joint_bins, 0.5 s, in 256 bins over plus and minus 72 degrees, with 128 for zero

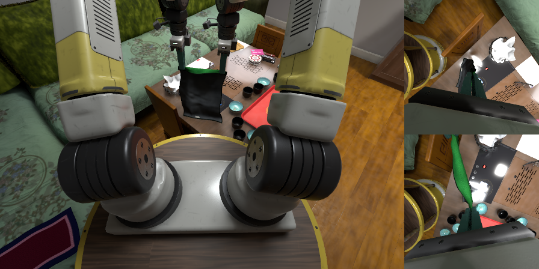R joints 7 42 19 94 -28 51 -53, 636 -100 900, -1 0 -100, 98 -18 -1, 4. L joints 5 46 21 86 -29 56 -73, 669 80 901, -1 0 -100, 98 -19 -1, 5. Camera -62 -1 1391, 58 -1 -82, -1 -100 0

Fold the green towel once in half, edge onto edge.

128 152 124 103 124 127 123 11 124 154 125 98 125 130 123 13
